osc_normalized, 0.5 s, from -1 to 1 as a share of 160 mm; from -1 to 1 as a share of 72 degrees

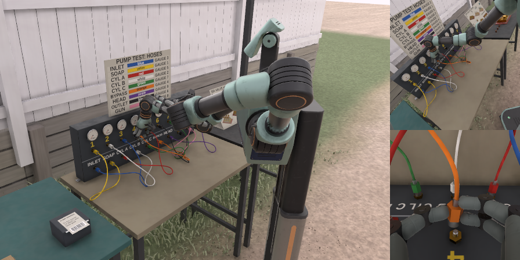R 608 -482 158, 19 -15 -97, 59 80 0, 11, tips 0 -15 130, 12 12 131, -12 13 131. L 352 99 553, 4 -94 -34, -91 11 -40, 126, tips 0 102 126, 12 -103 129, -12 -103 129. Base. Camera 299 1175 981, 1 -91 -42, -100 -2 3

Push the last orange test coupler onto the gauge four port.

[0.094, -0.076, 0.012, 0.024, 0.033, 0.062, 1.00, 0.000, 0.000, 0.000, 0.000, 0.000, 0.000, 0.000, 0.000, 0.000, 0.002, -0.001, -0.001, 0.000, 0.000, 0.000, -1.00, 0.000, 0.000, 0.000, 0.000, 0.000, 0.000, 0.000, 0.000, 0.000, 0.000, 0.000, 0.000]
